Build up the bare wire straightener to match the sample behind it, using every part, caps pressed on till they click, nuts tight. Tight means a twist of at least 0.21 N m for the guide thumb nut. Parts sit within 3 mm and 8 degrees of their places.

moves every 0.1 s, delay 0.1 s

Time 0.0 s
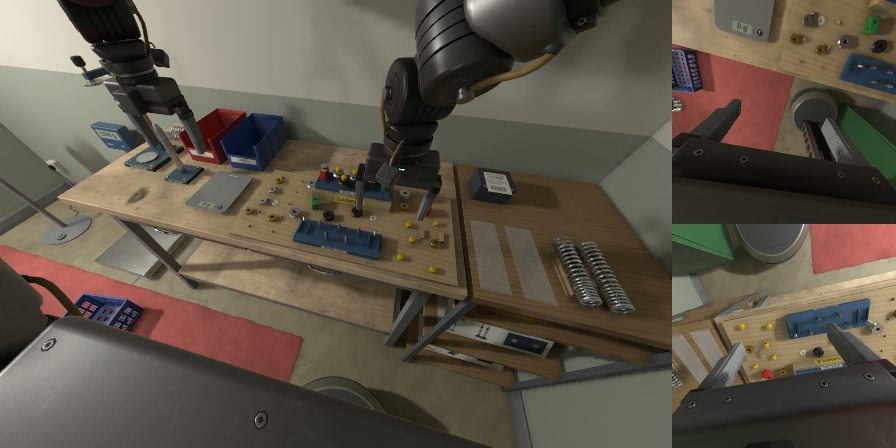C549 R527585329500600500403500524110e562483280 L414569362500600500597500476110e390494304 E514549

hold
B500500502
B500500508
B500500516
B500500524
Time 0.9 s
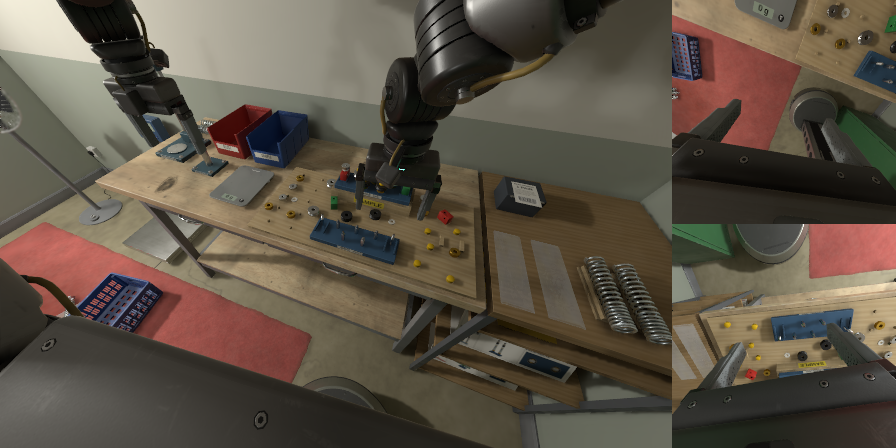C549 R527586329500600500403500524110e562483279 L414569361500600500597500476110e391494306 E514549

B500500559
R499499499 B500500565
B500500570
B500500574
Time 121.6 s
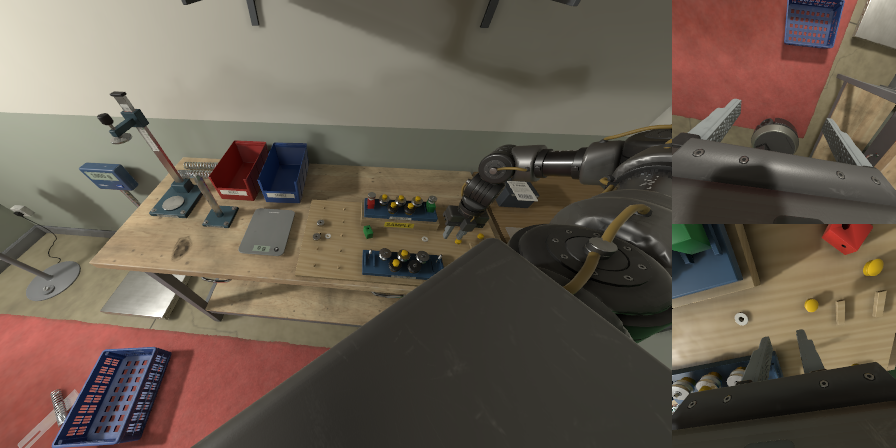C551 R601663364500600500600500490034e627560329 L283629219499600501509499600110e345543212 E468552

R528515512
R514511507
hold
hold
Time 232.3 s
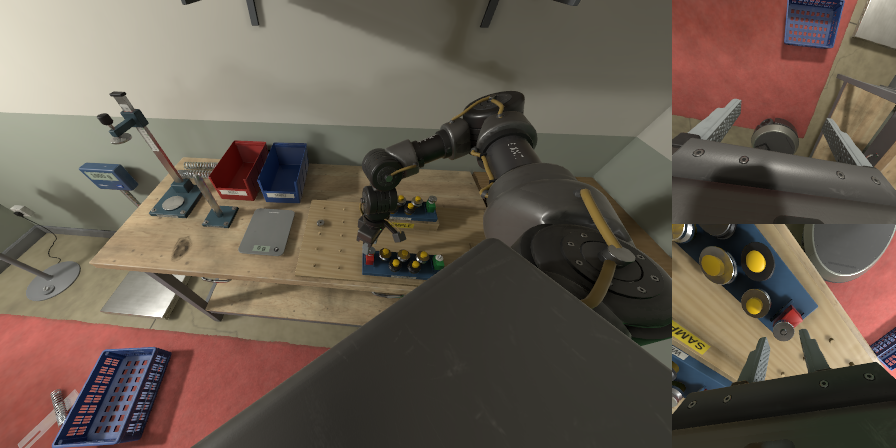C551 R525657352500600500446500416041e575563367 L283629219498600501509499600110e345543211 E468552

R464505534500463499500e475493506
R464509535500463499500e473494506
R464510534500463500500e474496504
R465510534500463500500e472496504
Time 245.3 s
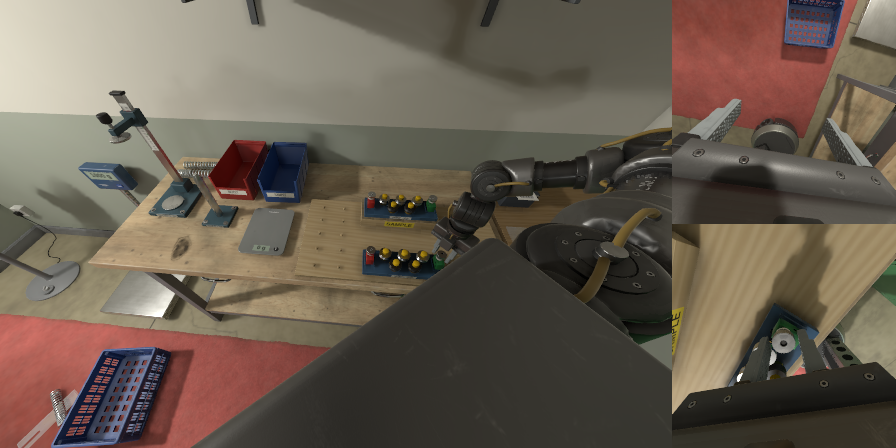C551 R583661344500600500578500437037e628560328 L283628219499600501509499600110e345543211 E468552

R500502501500437499500
R499502501500438499500
R499502502500438500500e511499482 Le501487479
R499501502500438500500
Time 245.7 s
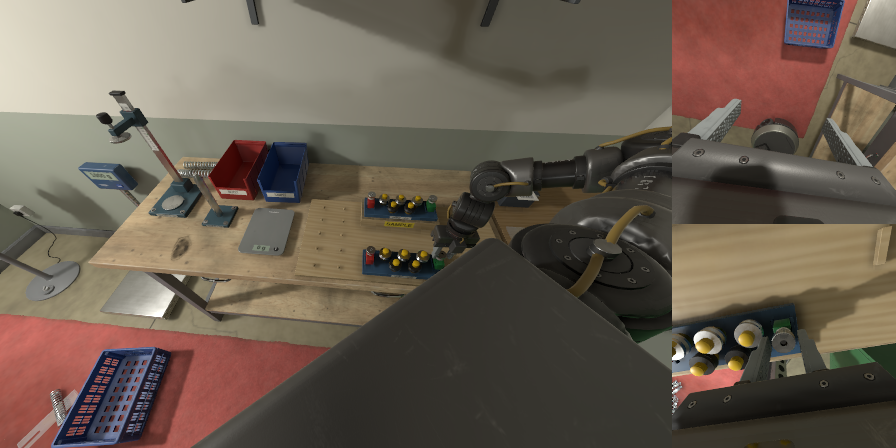C551 R583661344501600500599499516037e628560329 L283628219499600501509499600110e345543211 E468552

R499501502500437500500
R500502500500437500500
R500502501499437500500
R500502501499438500500
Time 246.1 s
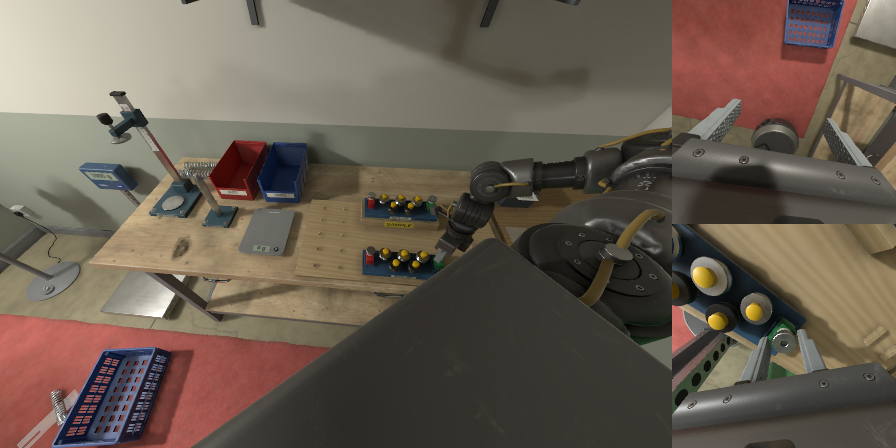C551 R583662344500600501563499578037e628561328 L283629219499600501509499600110e345543211 E468552

R499501502500438500500
R500501501500438500500e513498479
R500501502500438500500
R499502501500437500500
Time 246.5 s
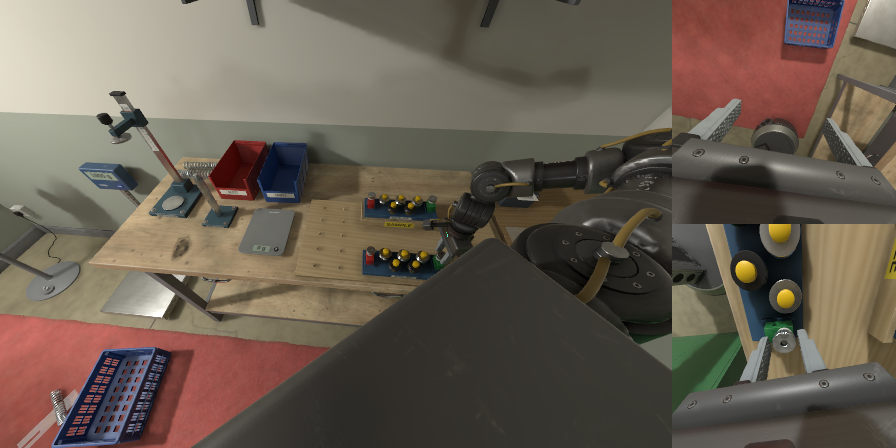C551 R583661344500600501485499599037e628560328 L283629219499600501509499600110e345543211 E468552

R499502501500442500481
R499502501500462500500
R500501501500488500500
R500502501500520500500
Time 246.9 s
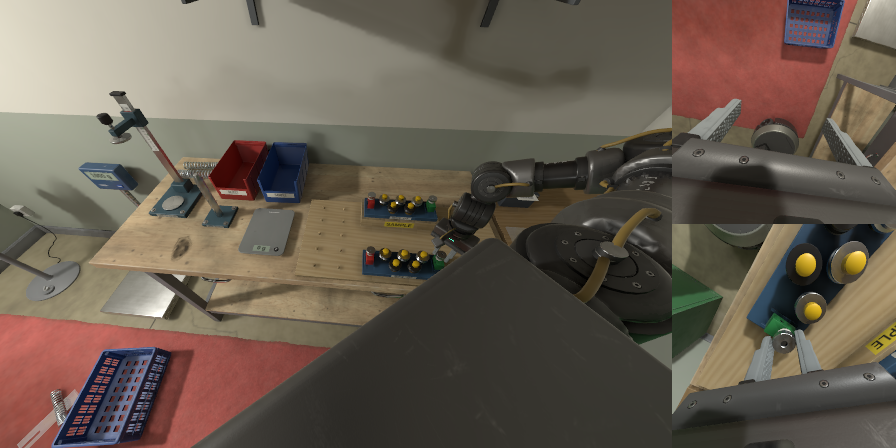C551 R583662344500600501429499571029e628560328 L283629219499600501509499600110e345543211 E468552

R500502501500544500500
R500502501500558500500e511499482
R500502501500561500500
R500502501500562500500
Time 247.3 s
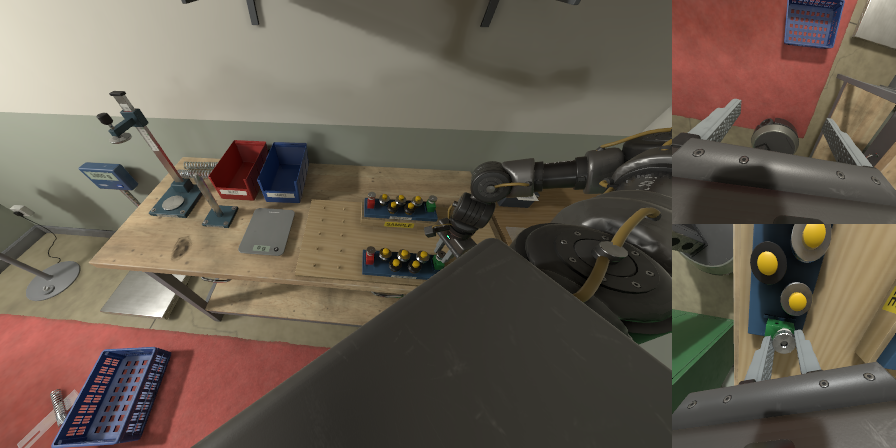C551 R583661344500600501488499599029e628560328 L283628219499600501509499600110e345543211 E468552

R500502501500563500500
R500502501500563500500
R500502501500562500500
R500502501500563500500
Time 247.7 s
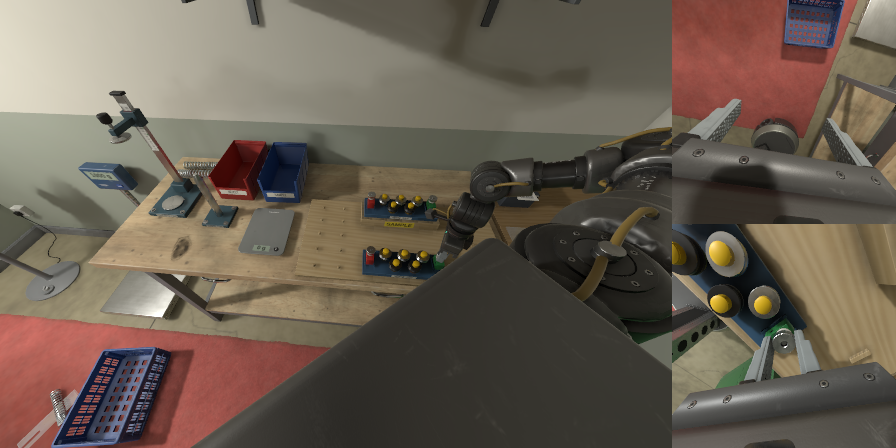C551 R583661344501600500565499576029e628560329 L283628219499600501509499600110e345543211 E468552

R500502501500563500500e511499481
R500502501500563500500
R500502501500562500500
R500502501500562500500
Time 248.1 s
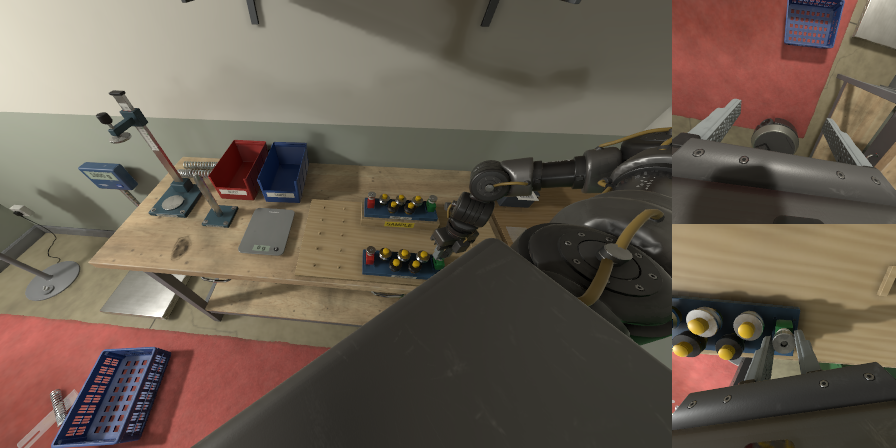C551 R583661344501600500599499512029e628561329 L283628219499600501509499600110e345543211 E468552

R500502501500562500500
R500502501500563500500
R500502501500563500500
R499502501500563500500
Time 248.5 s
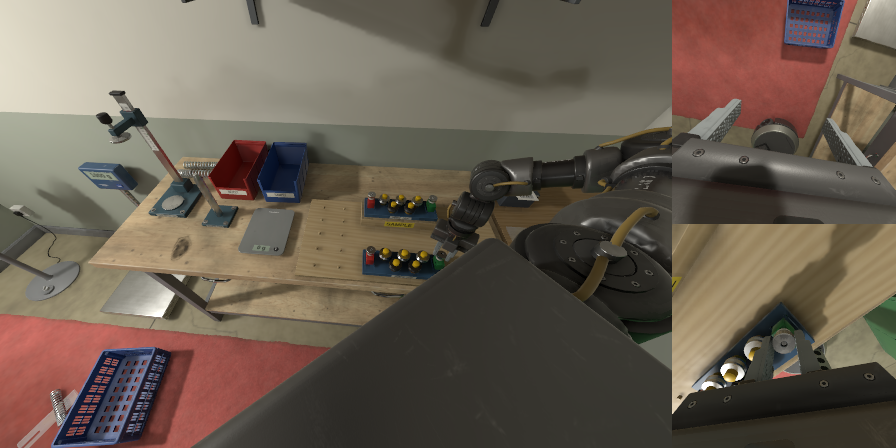C551 R583661344500600499576499435029e627560329 L283628219499600501509499600110e345543211 E468552

R499502501500563500500e512499480
R499502501500562500500
R499502501500563500500
R499502501500562500500
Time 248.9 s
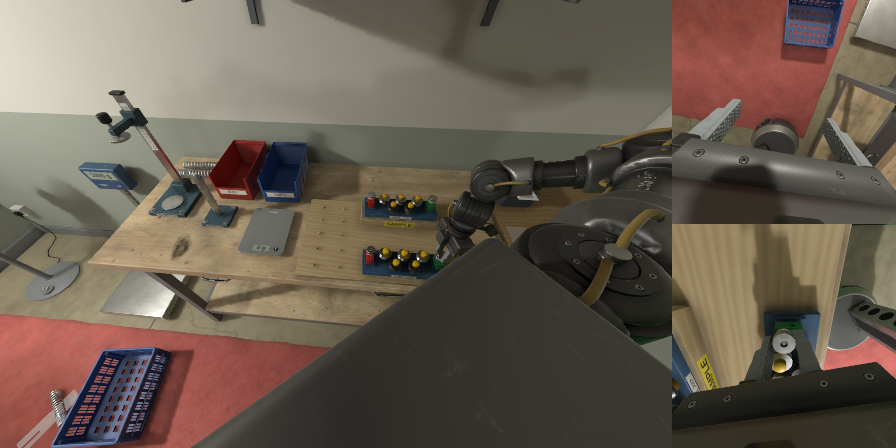C551 R583661344500600499493499400029e628560328 L283628219499600501509499600110e345543211 E468552

R499502501500563500500
R499502501500563500500
R499502501500563500500
R499502501500563500500
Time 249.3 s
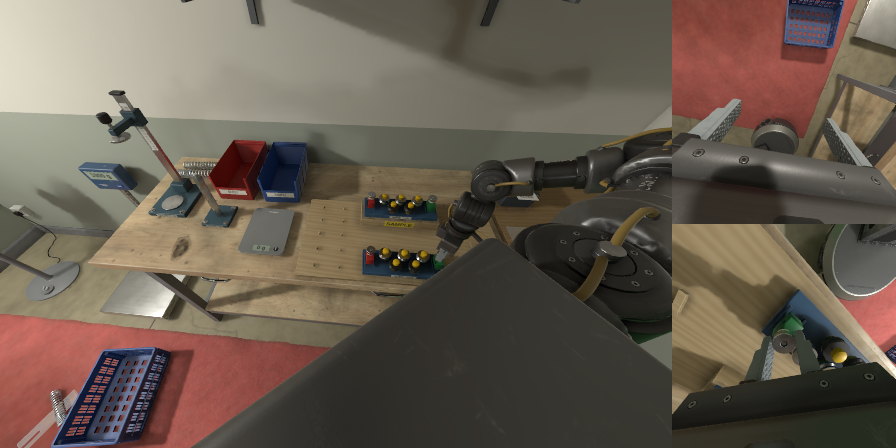C551 R583661344499600500428499431029e628560328 L283628219499600501509499600110e345543211 E468552

R499502501500562500500e512499481 Le501487479
R500502501500562500500
R499502501500559500500
R500502501500539500500
